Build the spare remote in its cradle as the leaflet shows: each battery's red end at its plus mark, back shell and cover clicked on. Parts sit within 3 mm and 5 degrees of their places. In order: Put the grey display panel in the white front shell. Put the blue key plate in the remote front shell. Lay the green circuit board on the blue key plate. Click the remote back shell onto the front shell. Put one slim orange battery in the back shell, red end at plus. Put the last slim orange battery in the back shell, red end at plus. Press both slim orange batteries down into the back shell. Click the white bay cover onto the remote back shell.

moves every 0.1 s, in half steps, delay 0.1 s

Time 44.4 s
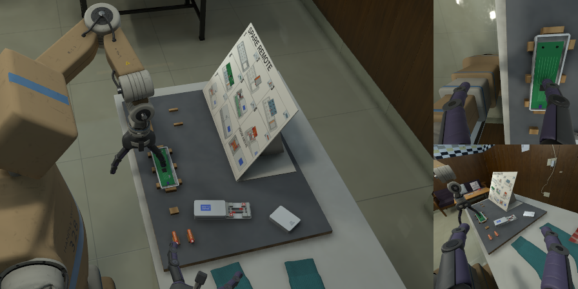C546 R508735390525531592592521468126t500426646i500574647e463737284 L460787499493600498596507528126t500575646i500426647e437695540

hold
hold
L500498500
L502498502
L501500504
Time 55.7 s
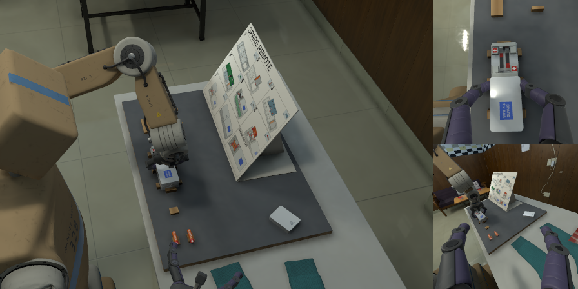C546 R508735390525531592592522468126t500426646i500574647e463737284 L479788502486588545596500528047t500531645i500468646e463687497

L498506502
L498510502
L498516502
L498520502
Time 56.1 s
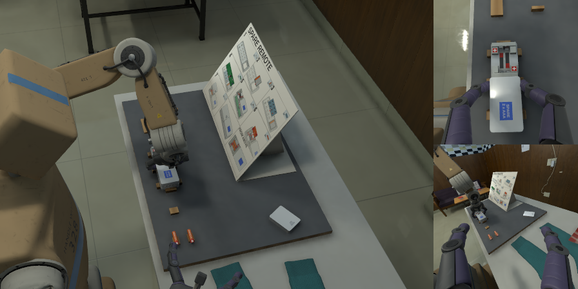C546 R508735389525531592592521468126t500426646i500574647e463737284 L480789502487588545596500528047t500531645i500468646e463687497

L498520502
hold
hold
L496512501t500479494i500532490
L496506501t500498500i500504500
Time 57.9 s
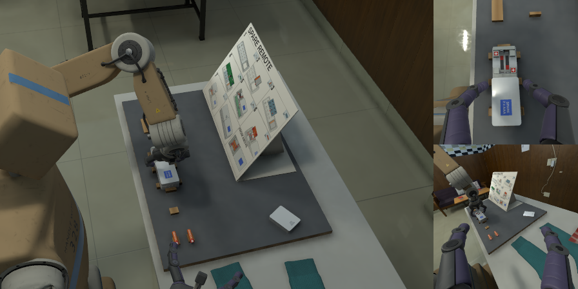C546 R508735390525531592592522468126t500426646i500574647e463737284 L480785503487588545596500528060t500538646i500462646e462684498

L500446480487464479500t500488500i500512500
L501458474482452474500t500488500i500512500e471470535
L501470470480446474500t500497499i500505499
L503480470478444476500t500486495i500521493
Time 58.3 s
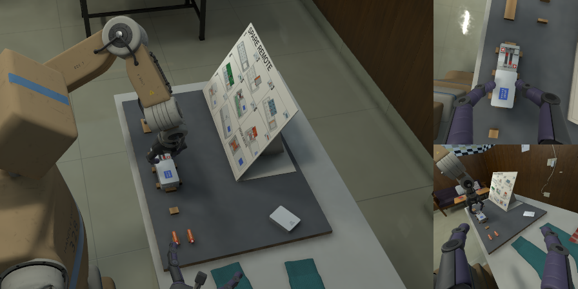C546 R508735390525531592592522468126t500426646i500574647e463737284 L480775498489593534586491550030t500523646i500476647e456677504

L503486470478442478500t500497499i500504499
L501490470477442482500t500485495i500520493
L501494470477442484500t500503503i500495504
L501496470476440488500t500494498i500511497
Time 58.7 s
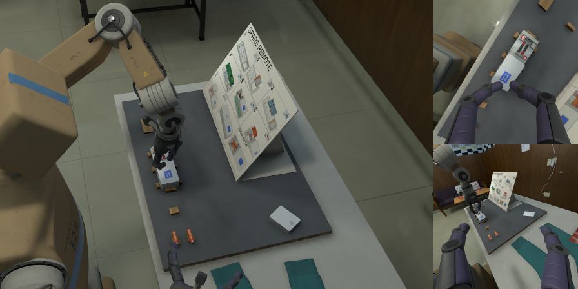C546 R508735390525531592592522468126t500426646i500574647e463737284 L481772491495599516557490582009t500514644i500489643e452677514

L501498470475440489500t500507503i500490504
L501498470473440491500t500505502e483520540
L503500470472442495500e483522538
L501500470470440499500e483530540
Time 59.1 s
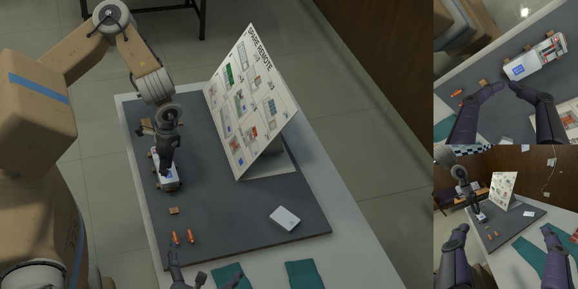C546 R508735390525531592592522468126t500426646i500574647e463737284 L482772484500600498517502598011t500515645i500488645e448680523

L501500470471442501500i500498501e483532538
L501502470471442503500e483534538
L501504470469442505500e483538536
L501504470468444508500
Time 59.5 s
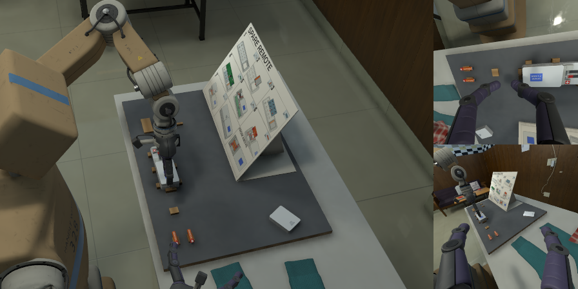C546 R508735390525531592592522468126t500426646i500574647e463737284 L483773477505598478475522594018t500517646i500483647e445686530

L501504470467444512500
L501506470467444514500
L503506470467446516500
L502506468466448518500
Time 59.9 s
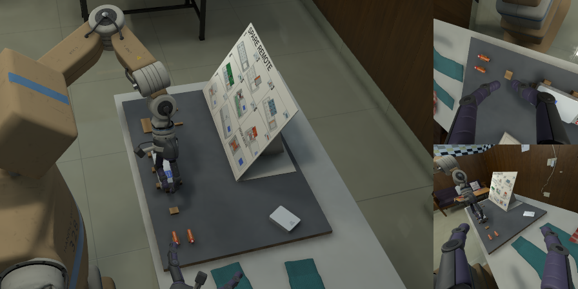C546 R508735390525531592592522468126t500426646i500574647e463737284 L484774470510591460438537569018t500517646i500483647e441695537

L502506468464448520500
L501508470463450524500e482546519
L501508470463452526500e483546515
L504510468462454528500e489548514
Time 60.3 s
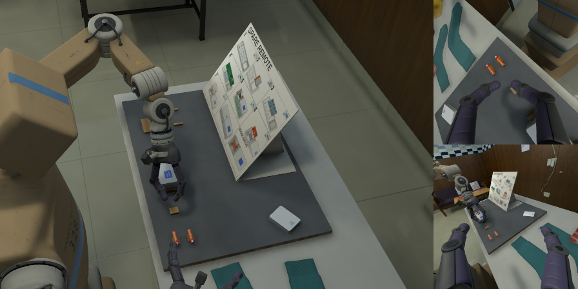C546 R508735390525531592592521468126t500426646i500574647e463737284 L485775462515581444413538532018t500517646i500483647e438704541

L504510468462456530500e488548510
L501512470462458532500
L501514472464462530500
L500516476469470527500
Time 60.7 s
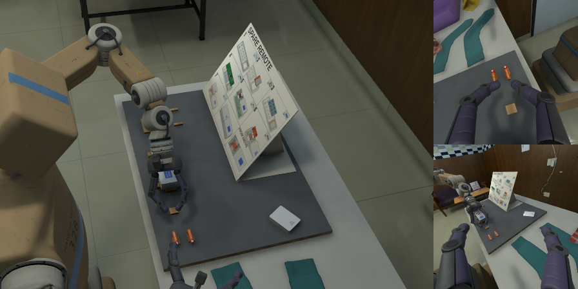C546 R508735390525531592592522468126t500426646i500574647e463737284 L487778455519568429402520493018t500517646i500483647e435714544

L500518480476478522500
L500516488483486513500
L499508494493492507500
hold
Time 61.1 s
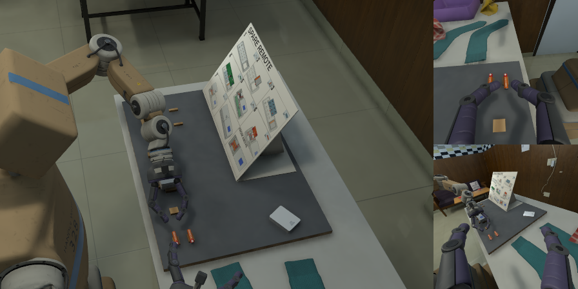C546 R508735390525531592592522468126t500426646i500574647e463737284 L487781451521558421403501474018t500517646i500483647e434722544

hold
hold
hold
L502514488
L504530478498500500500
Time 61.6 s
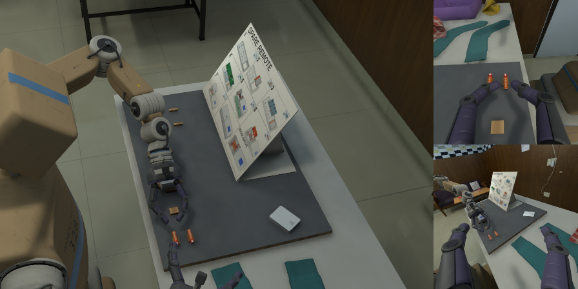C546 R508735390525531592592521468126t500426646i500574647e463737284 L487782450522558421404500473018t500517646i500483647e434723544

L504540480
L500540490
L497536495500498498500
L498526500
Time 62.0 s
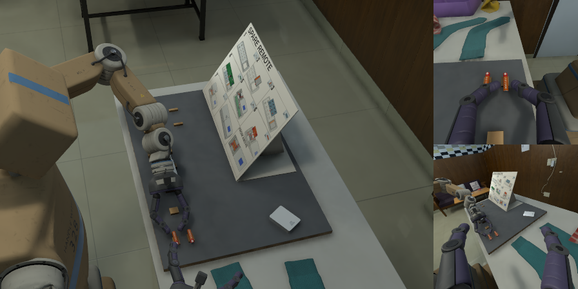C546 R508735390525531592592522468126t500426646i500574647e463737284 L488789447522557421404499473018t500517646i500483647e437728541

L498512502
L498504502
hold
hold
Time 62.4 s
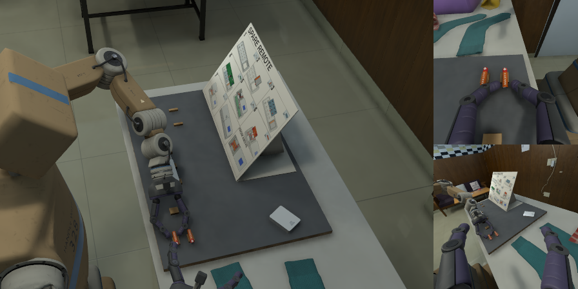C546 R508735390525531592592521468126t500426646i500574647e463737284 L488793447523557421404500472018t500517646i500483647e437730540

Lt500495500i500505500
hold
Lt500495500i500505500
Lt500494500i500506500
Lt500494500i500506500
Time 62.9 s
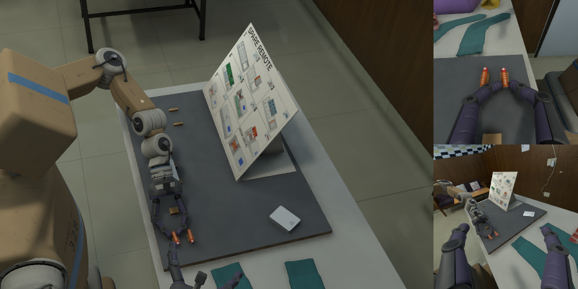C546 R508735390525531592592522468126t500426646i500574647e463737284 L488793447523557421404500473010t500514646i500487647e437730540

Lt500494499i500506499
Lt500496498i500505497
Lt500495497i500508496
hold
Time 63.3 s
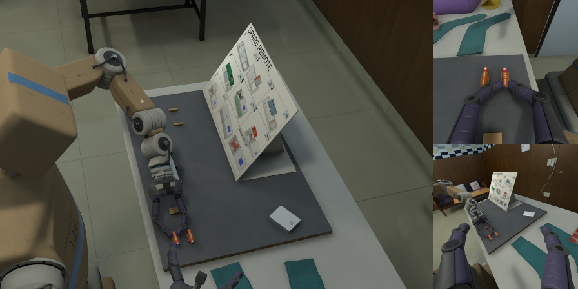C546 R508735390525531592592522468126t500426646i500574647e463737284 L488793447523557421404500472007t500511647i500488647e436730540

Lt500494498i500509497
hold
hold
L497472508e501476506
L494444521502500498500
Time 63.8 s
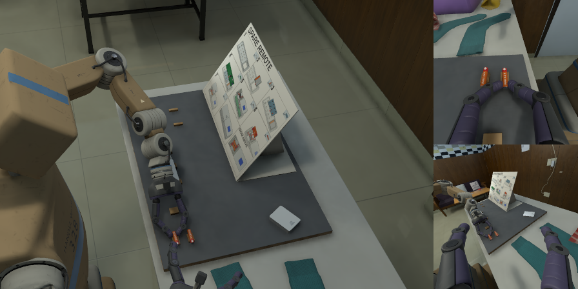C546 R508735390525531592592521468126t500426646i500574647e463737284 L488793447523557421404500472006t500511646i500488647e437730540

L489430551505500497500
L482436580509500497500t500495498
L480450602509500496500
L478466610509500496500
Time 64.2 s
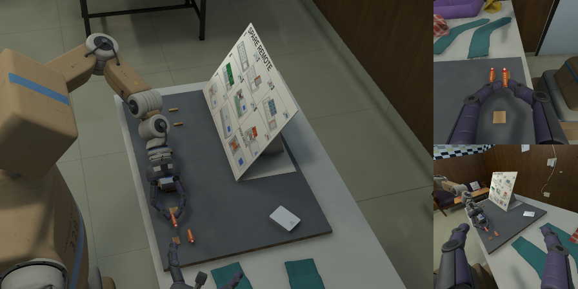C546 R508735390525531592592522468126t500426646i500574647e463737284 L486781457524559423404503472006t500511646i500488647e429721547

L477478614511500496500
L479486618511500496500
L479492618511500496500e438476515
L477494616511500496500
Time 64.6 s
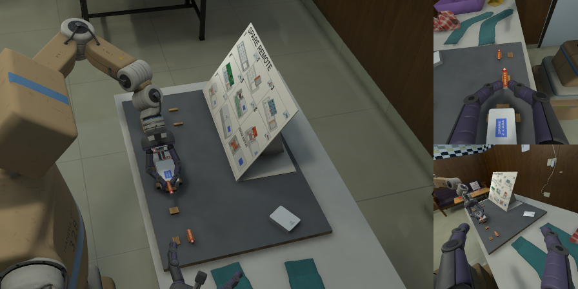C546 R508735390525531592592522468126t500426646i500574647e463737284 L482776480527564428405509471006t500511646i500488647e413715553

L477498618513500496500
L477502614511500496500
L479506606511500496500
L482510590511500498500
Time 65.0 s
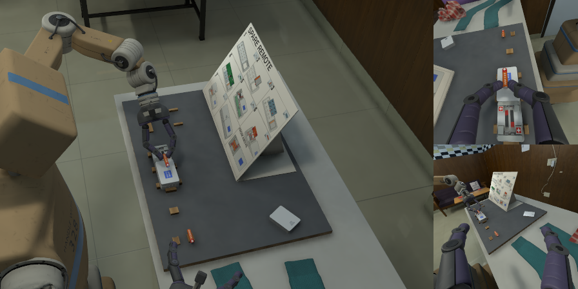C546 R508735390525531592592521468126t500426646i500574647e463737284 L478776505530568433405514472006t500511646i500488647e402712555

L489516563508500499500
L493518537504502499500
L495512517i500508497
L497502506502500500500t500496498
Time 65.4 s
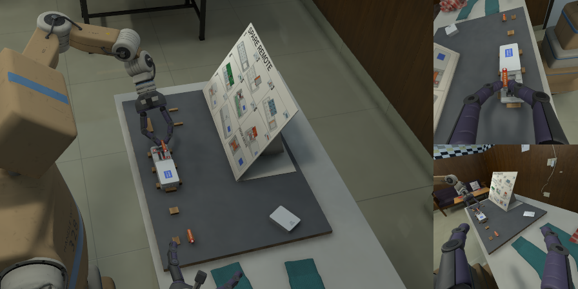C546 R508735390525531592592521468126t500426646i500574647e463737284 L476780519531570436405517473006t500511646i500488647e400712555

hold
hold
hold
hold
hold
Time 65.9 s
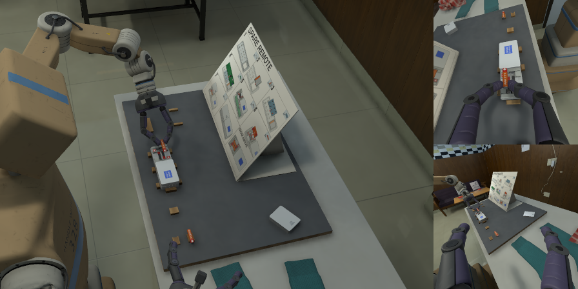C546 R508735390525531592592521468126t500426646i500574647e463737284 L476780520531571437405517473006t500511646i500488647e400712555

L498496498
hold
hold
L498498498
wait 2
L498506502494502499500
L495516505489504496500
L495524505491504496500
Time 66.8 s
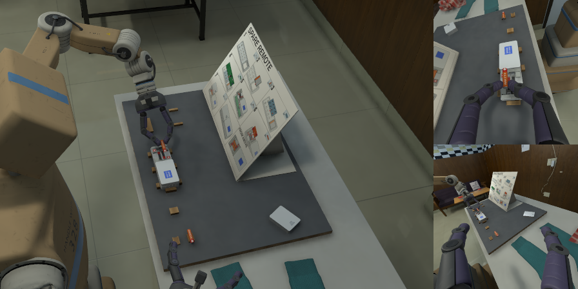C546 R508735390525531592592521468126t500426646i500574647e463737284 L476781520531570436405517473006t500511646i500488647e400713555

L496524501494502497500
L498520500
L498516500
L498508498
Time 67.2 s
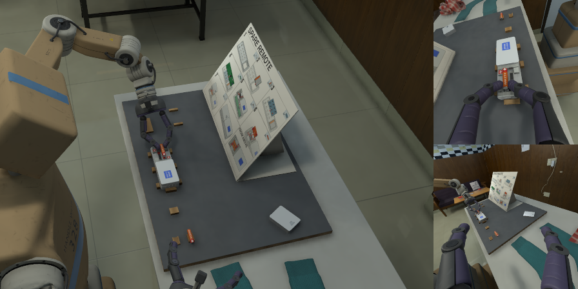C546 R508735390525531592592521468126t500426646i500574647e463737284 L475786520531566431405517474006t500511646i500488647e402715555

hold
L499498496
L499498494
hold
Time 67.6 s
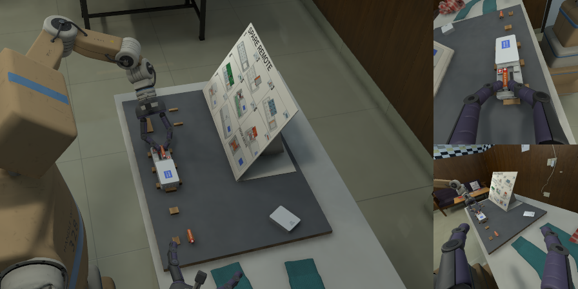C546 R508735390525531592592521468126t500426646i500574647e463737284 L475787520531566432405518474006t500511646i500488647e402715555

hold
hold
Lt500498500i500504499
Lt500499500i500501500
Lt500502500i500498500
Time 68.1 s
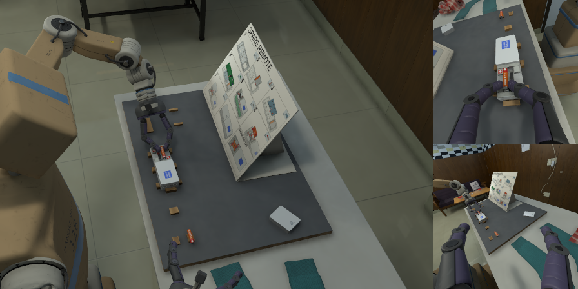C546 R508735390525531592592521468126t500426646i500574647e463737284 L475787520531566432405517474006t500511646i500488647e402715555

L498498498t500504500i500496500
Lt500505500
hold
Lt500505501
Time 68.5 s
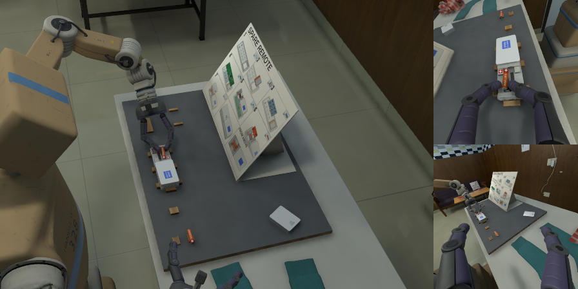C546 R508735390525531592592521468126t500426646i500574647e463737284 L475787520531566432405518474011t500512645i500484648e402715555

Lt500505501
Lt500506501
Lt500506501
Lt500507501
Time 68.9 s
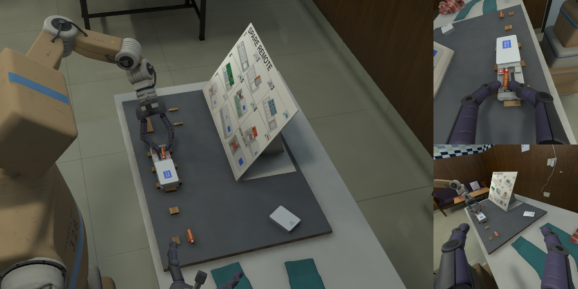C546 R508735390525531592592521468126t500426646i500574647e463737284 L476787519531566432405518474013t500513645i500484648e402715555

Lt500507502
Lt500507502
Lt500507503i500499500
Lt500508503
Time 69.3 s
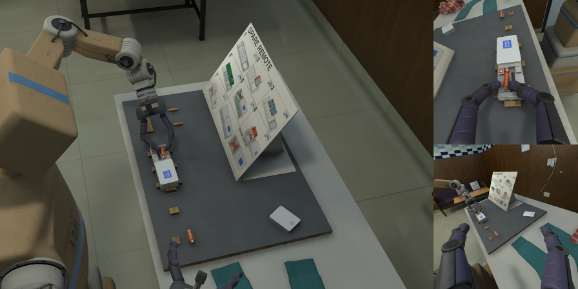C546 R508735390525531592592521468126t500426646i500574647e463737284 L476787519531566432405518474014t500514645i500484647e402715555

L497482493500500502500t500510503i500497499
L501454482i500499499
L512436455501500504500
L527436417503500507500t500497499e521478496
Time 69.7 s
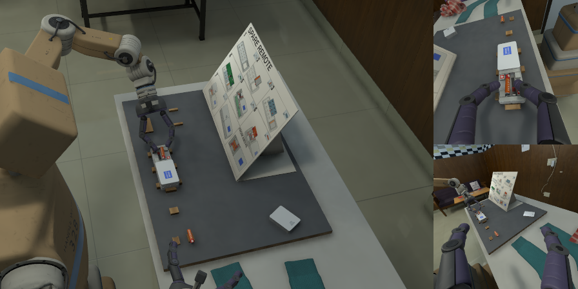C546 R508735390525531592592521468126t500426646i500574647e463737284 L476782517531566432405517474024t500523648i500482647e401714555

L536454391502500511500t500495498e547482496
L540472377502498511500t500495498e566488494
L541488375500498510500t500497499e580498486
L539498373500498510500e593498478
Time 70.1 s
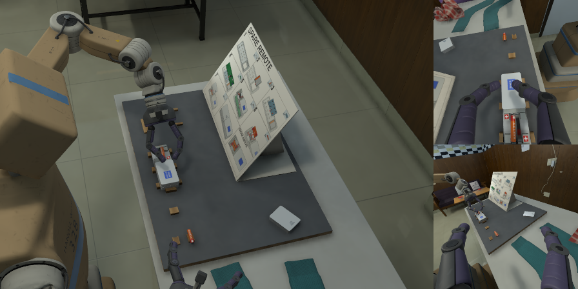C546 R508735390525531592592521468126t500426646i500574647e463737284 L484774495526570433404510474020t500519646i500483647e409711554

L539506373502500511500
L541510373503500509500
L538514381503498509500
L534520390503498509500
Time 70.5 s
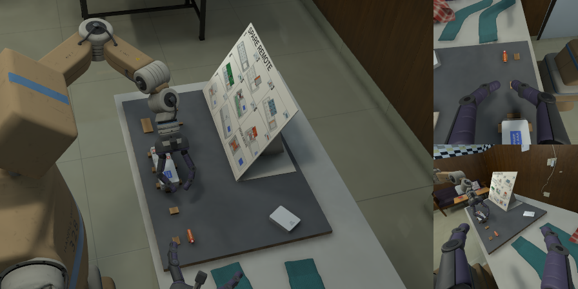C546 R508735390525531592592521468126t500426646i500574647e463737284 L492776469520573435404503474018t500518646i500483647e430711547

L525522415501498506500e575514446
L516524444e548514462
L507518471500498500500e524510478
L502508490
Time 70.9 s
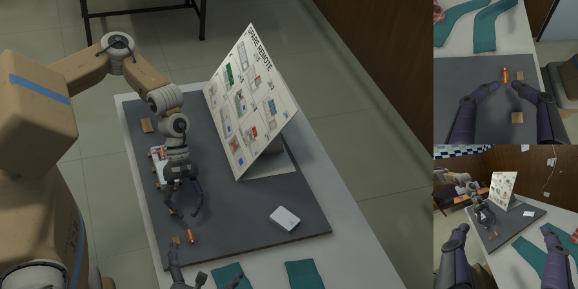C546 R508735390525531592592522468126t500426646i500574647e463737284 L497781452518574436404499473018t500518646i500483647e445714536

hold
hold
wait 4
L497498504
hold
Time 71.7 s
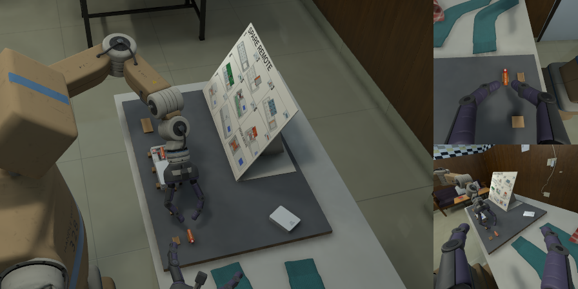C546 R508735390525531592592522468126t500426646i500574647e463737284 L497782452518574436404499472018t500518646i500483647e446714535

hold
hold
L502512490
L504528480
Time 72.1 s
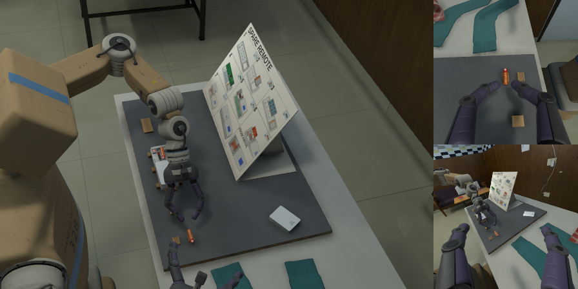C546 R508735390525531592592522468126t500426646i500574647e463737284 L498782452518574436404500472018t500518646i500483647e446714535

L503538482
L501538492
L498532500
L498524502
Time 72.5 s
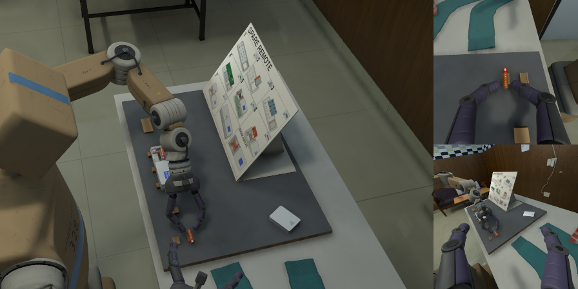C546 R508735390525531592592522468126t500426646i500574647e463737284 L499790449518574436404499473018t500518646i500483647e449719532

L498512502
hold
hold
Lt500496500i500505500
hold
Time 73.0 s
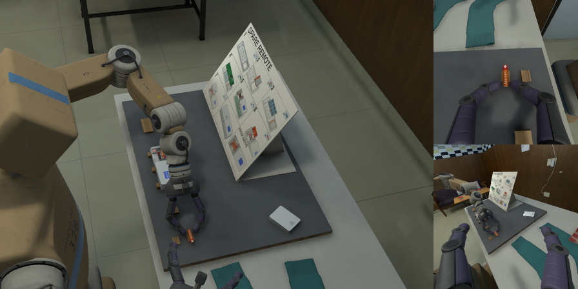C546 R508735390525531592592522468126t500426646i500574647e463737284 L499793449518574436404500472018t500518646i500483646e449721532

Lt500496500
Lt500496500i500505500
Lt500496500i500505500
Lt500496500i500505500
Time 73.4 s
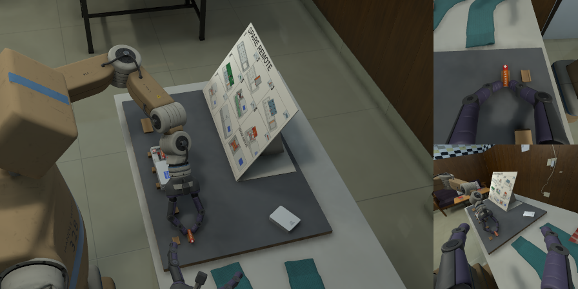C546 R508735390525531592592522468126t500426646i500574647e463737284 L499793449518574436404500472008t500513646i500488647e449721532

Lt500498499i500504498
Lt500497498i500506497
Lt500495498i500509497
Li500507498
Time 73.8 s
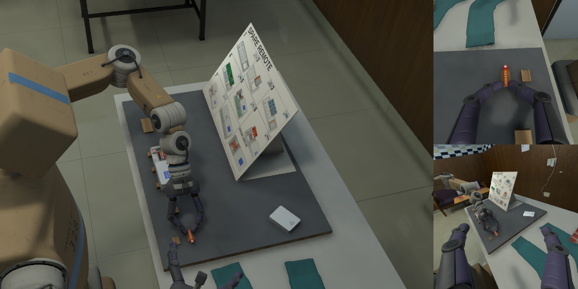C546 R508735390525531592592522468126t500426646i500574647e463737284 L499793449518574436404500472007t500512646i500489647e449721532

Li500506498
hold
hold
L499472506501512496500
L501448514502524490500
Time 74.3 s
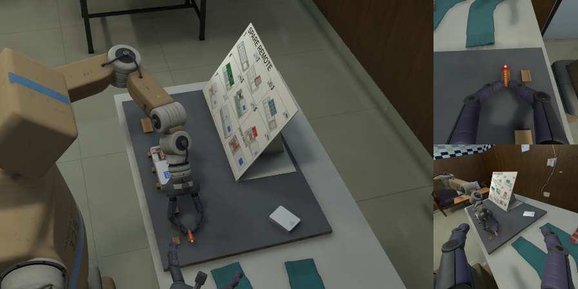C546 R508735390525531592592522468126t500426646i500574647e463737284 L498792449518574436404500473006t500512646i500489647e449721532

L502446523503538484500
L499464526503544484500e509460494
L496476522501538486500e511468494
L495484515500528490500
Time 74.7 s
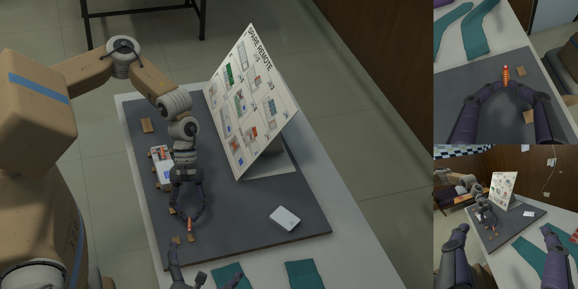C546 R508735390525531592592521468126t500426646i500574647e463737284 L499783454508574433401510499006t500511646i500489647e449714532

L495490507
L495496503500504498500
hold
L498498500
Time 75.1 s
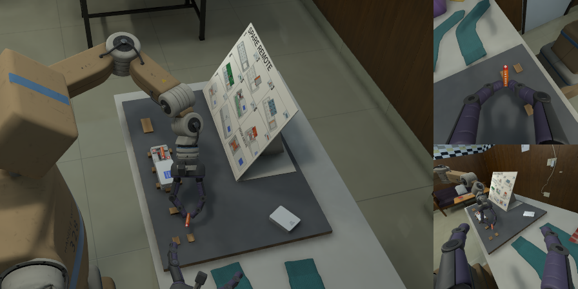C546 R508735390525531592592521468126t500426646i500574647e463737284 L498782455505574433401514508006t500511646i500489647e449711532

B500501499
B498504492
B494512480
B490521465
